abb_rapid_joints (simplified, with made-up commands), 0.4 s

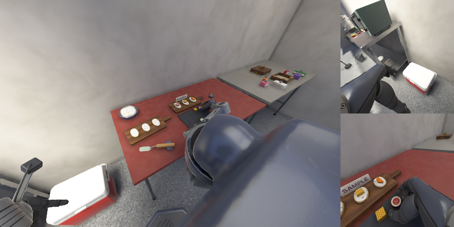R joints 62 50 47 46 19 -60 -14, 340 -784 30, 70 11 -71, 16 -99 0, 31, tips 15 15 124, 15 79 125, 6 44 74, -10 40 66, -21 39 60. L joints 37 89 -91 125 51 -102 132, 433 130 173, 18 -21 -96, -73 -68 1, 96, tips 15 12 123, 21 -106 124, 4 -106 125, -13 -107 122, -28 -104 102. Torso joints 495. Base. Head -51 43. Camera 85 -66 622, 46 -57 -68, -78 -63 0
T_ROB_R: MoveAbsJ [61.7,49.7,47.4,46.4,18.6,-60.0,-14.5], v10, fine, tool0;
T_ROB_R: g_MoveTo 31.3;
T_ROB_R: Set_thumb [14.9,15.2,124.4];
T_ROB_R: Set_index [15.2,79.0,125.3];
T_ROB_R: Set_middle [6.1,44.0,74.1];
T_ROB_R: Set_ring [-10.0,40.3,65.7];
T_ROB_R: Set_little [-21.1,39.3,59.6];
T_ROB_L: MoveAbsJ [37.3,88.8,-90.9,124.6,50.9,-102.3,131.7], v10, fine, tool0;
T_ROB_L: g_MoveTo 96.0;
T_ROB_L: Set_thumb [15.0,12.0,123.1];
T_ROB_L: Set_index [21.1,-105.6,124.2];
T_ROB_L: Set_middle [4.0,-106.2,125.3];
T_ROB_L: Set_ring [-12.6,-106.9,121.5];
T_ROB_L: Set_little [-28.2,-104.4,102.2];
Set_torso [495.3];
Set_base [0.0,0.0,0.0];
Set_head [-51.0,42.7];

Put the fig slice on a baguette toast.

T_ROB_R: MoveAbsJ [62.0,49.4,47.5,45.3,19.0,-58.9,-15.4], v20, fine, tool0;
T_ROB_R: g_MoveTo 29.8;
T_ROB_R: Set_thumb [15.0,17.5,124.5];
T_ROB_R: Set_index [15.2,77.0,125.2];
T_ROB_R: Set_middle [6.1,44.1,74.0];
T_ROB_R: Set_ring [-10.1,40.2,65.4];
T_ROB_R: Set_little [-21.5,39.3,58.9];
